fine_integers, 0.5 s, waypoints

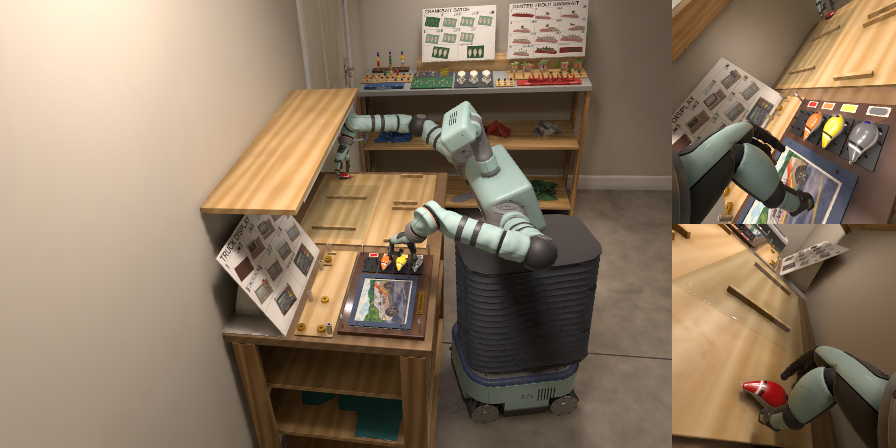R 615 -413 38, 0 0 -100, 64 77 0, 29, tips 13 11 105, 13 68 105, 6 37 62. L 481 336 110, 0 0 -100, -82 57 0, 41, tips 13 -2 104, 12 -76 105, 5 -37 62. Base. Camera 644 1673 1085, 1 -85 -53, -99 5 -10
61471,-41338,3767,-10649,-29520,63,2880,1291,1081,10452,1257,6761,10526,562,3682,6183,48055,33623,11004,-14576,27807,-26,4141,1265,-229,10438,1228,-7566,10527,550,-3694,6223,0,0,0

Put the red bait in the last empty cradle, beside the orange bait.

61517,-41316,2589,-10652,-29523,55,2882,1301,1050,10454,1259,6760,10527,563,3683,6195,48061,33633,11000,-14577,27810,-42,4160,1273,-167,10438,1217,-7538,10526,551,-3695,6234,2,-16,1
